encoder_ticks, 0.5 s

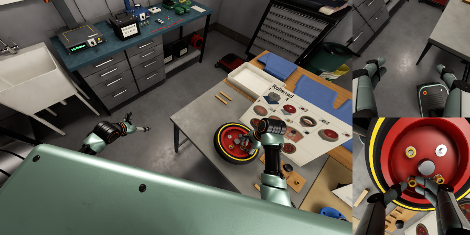R joints 3 12 101 12 -104 -6, 430 -299 100, 0 0 -100, 99 14 0, 16, tips 0 -17 145, 12 16 147, -12 16 146. L joints -31 35 127 21 -53 103, 402 300 151, 60 -11 -79, -18 -98 0, 107, tips 0 63 145, 12 -61 147, -12 -62 147. Torso joints 931. Base. Camera 118 16 797, 50 12 -86, 23 -97 0
2080,2188,3198,2190,868,1984,16,0,-17,145,12,16,147,-12,16,146,1690,2444,3495,2293,1444,3215,107,0,63,145,12,-61,147,-12,-62,147,931,0,0,2048

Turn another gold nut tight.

2085,2194,3192,2197,868,1257,16,0,-17,145,12,15,147,-12,15,146,1690,2443,3494,2293,1444,3215,107,0,63,145,12,-61,147,-12,-62,146,931,0,0,2048
